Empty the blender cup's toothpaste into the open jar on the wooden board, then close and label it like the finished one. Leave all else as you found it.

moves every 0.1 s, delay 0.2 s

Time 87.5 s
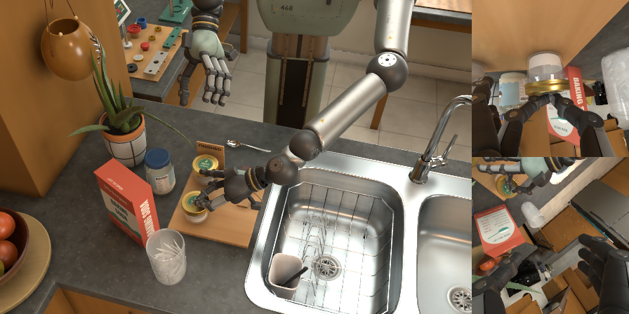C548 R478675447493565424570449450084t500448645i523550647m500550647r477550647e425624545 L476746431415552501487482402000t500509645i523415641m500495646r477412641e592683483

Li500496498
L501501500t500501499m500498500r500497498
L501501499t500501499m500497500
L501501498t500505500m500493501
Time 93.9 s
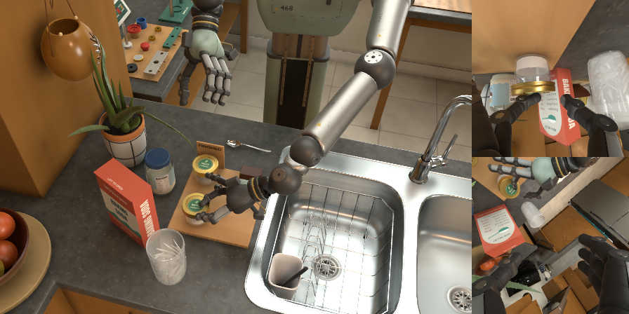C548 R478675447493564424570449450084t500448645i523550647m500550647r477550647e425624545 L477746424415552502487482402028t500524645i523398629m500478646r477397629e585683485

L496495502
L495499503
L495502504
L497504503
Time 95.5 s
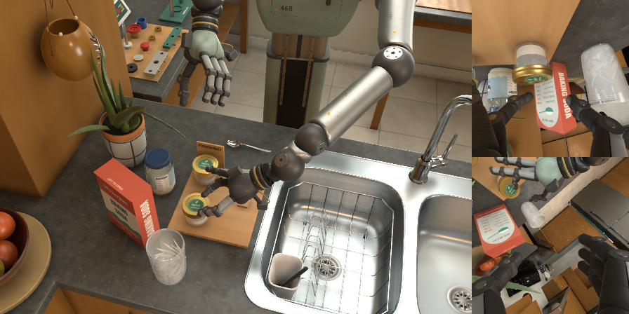C548 R478675447493565424570449450084t500448645i523550647m500550647r477550647e425624545 L481738424417555493494479402052t500535645i523398629m500465647r477397629e597676481

L540478514492487494500t500513500m500488500
L541478514491487493500t500511500m500490500
L536481512492488494500
L527485509495491495500
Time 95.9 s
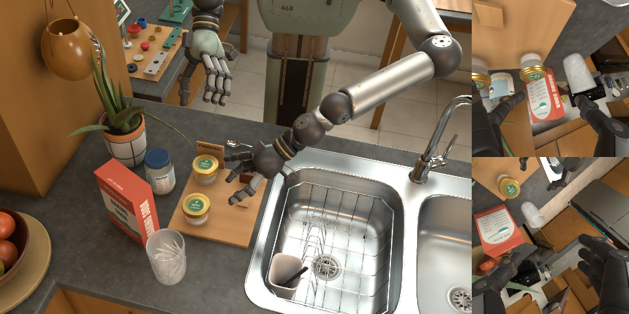C548 R478675447493565424570449450084t500448645i523550647m500550647r477550647e425624545 L498729429426560471510467406079t500549645i523398629m500452647r477397629e621668480

L517491506497495497500
hold
hold
hold
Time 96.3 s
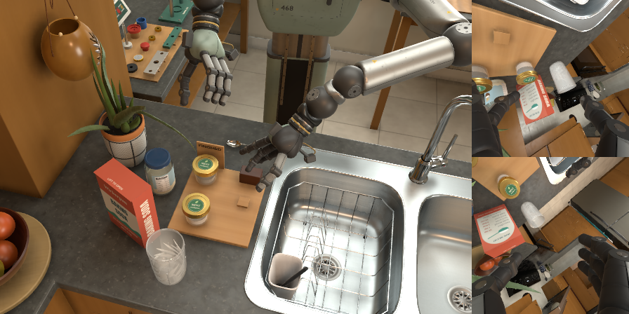C548 R478675447493564424570449450084t500448645i523550647m500550647r477550647e425624545 L511722432435562455520458412091t500555645i523398629m500446647r477397629e630662481

hold
hold
hold
hold
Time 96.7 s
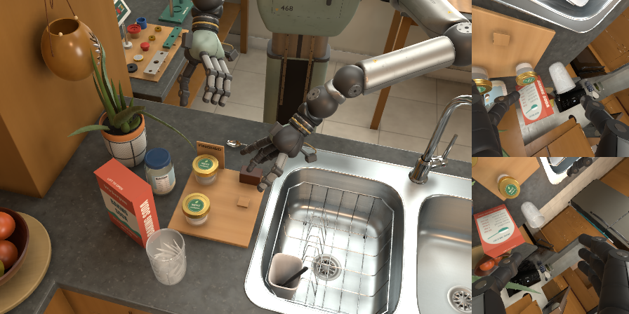C548 R478675447493565424570449450084t500448645i523550647m500550647r477550647e425624545 L511722432435562455520457412092t500556645i523398629m500446647r477397629e630662482

L501499501
hold
hold
hold
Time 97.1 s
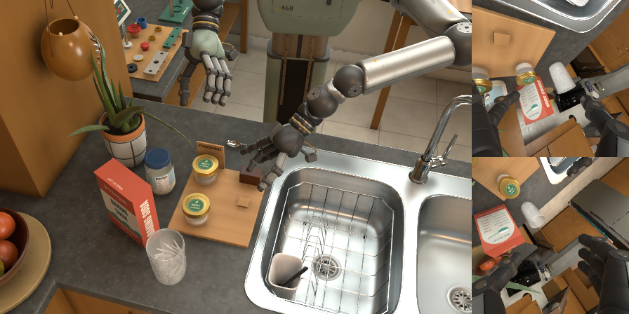C548 R478675447493565424570449450084t500448645i523550647m500550647r477550647e425624545 L511722432435562455520457412092t500556645i523398629m500446647r477397629e630662481

hold
hold
hold
hold
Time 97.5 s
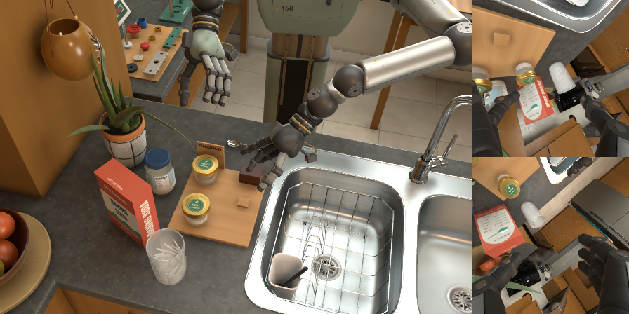C548 R478675447493565424570449450084t500448645i523550647m500550647r477550647e425624545 L511722432435562455520457412092t500556645i523398629m500446647r477397629e630662482

hold
hold
hold
hold
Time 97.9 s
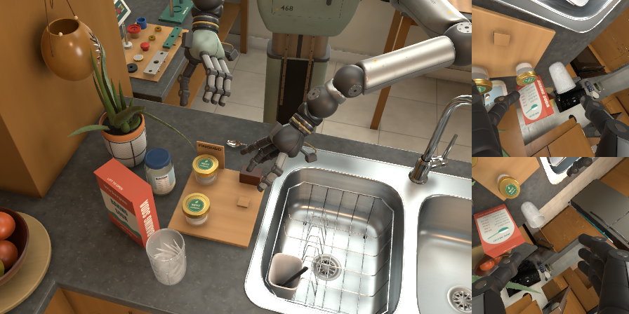C548 R478675447493565424570449450084t500448645i523550647m500550647r477550647e425624545 L511722432435562455520457412092t500556645i523398629m500446647r477397629e630662482

done
